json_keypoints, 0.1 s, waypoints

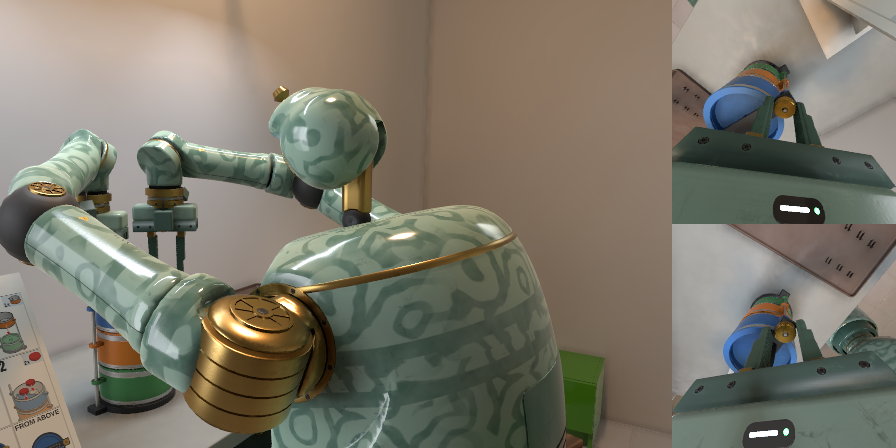R 583 -106 225, 0 0 -100, -77 -63 0, 34. L 599 43 224, 0 0 -100, 79 61 0, 29. Base. Camera -214 641 462, 50 -86 -14, -86 -50 1
{"right": {"points": [582.7, -105.9, 345.0, 603.5, -89.2, 224.9, 561.6, -123.4, 225.1]}, "left": {"points": [599.2, 42.3, 344.1, 618.6, 57.6, 224.2, 580.1, 27.7, 224.0]}, "base": [0.0, 0.0, 0.000]}

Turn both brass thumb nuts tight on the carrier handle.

{"right": {"points": [582.1, -106.0, 344.9, 598.2, -95.7, 224.8, 565.4, -117.1, 224.9]}, "left": {"points": [599.1, 42.5, 344.4, 614.6, 52.5, 224.5, 583.4, 33.2, 224.4]}, "base": [0.0, 0.1, 0.001]}
